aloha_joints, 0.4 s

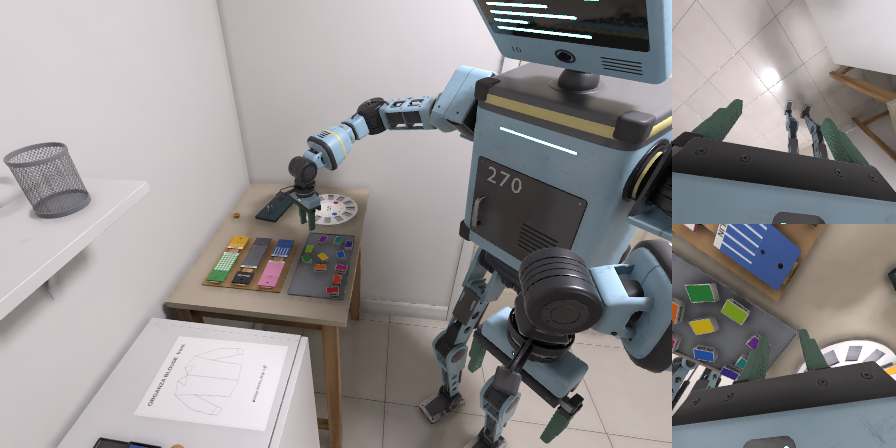R joints 43 75 -57 86 79 -71 3, 367 -553 67, 0 0 -100, 10 -99 0, 41. L joints 107 48 -98 97 -83 89 -132, 471 274 287, 0 0 -100, 0 -100 0, 110. Torso joints 519. Base. Camera 819 390 786, -42 -70 -57, -85 53 -3
[1.867, 0.844, -1.713, 1.687, -1.455, 1.548, -2.307, 1.00, 0.755, 1.317, -0.988, 1.503, 1.381, -1.232, 0.050, 0.38, 0.519, 0.000, 0.000, 0.000]

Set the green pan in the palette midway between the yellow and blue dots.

[1.867, 0.844, -1.713, 1.687, -1.455, 1.548, -2.307, 1.00, 0.838, 1.114, -0.985, 1.507, 1.239, -1.353, 0.345, 0.38, 0.519, 0.000, 0.000, 0.000]
